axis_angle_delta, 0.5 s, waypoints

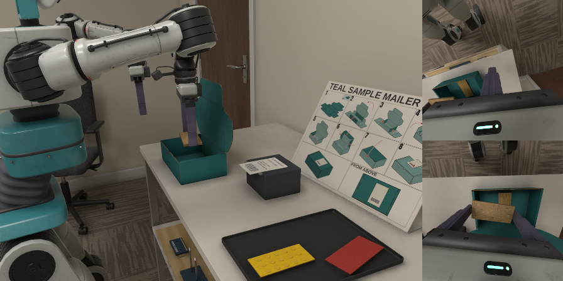R 443 -72 130, -1 0 -100, 33 95 0, 119. L 396 206 161, 0 -7 -100, 34 94 -6, 0. Base. Camera -4 -996 462, 47 82 -33, 86 -51 -5

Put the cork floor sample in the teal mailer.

right position: 2.7 4.8 -2.6; rotation: 0.05 -0.03 1.00 9.7; gripper: 10.9
left position: 0.0 0.0 0.0; rotation: -0.96 0.27 -0.04 0.1
base: 0.0 0.0 0.0
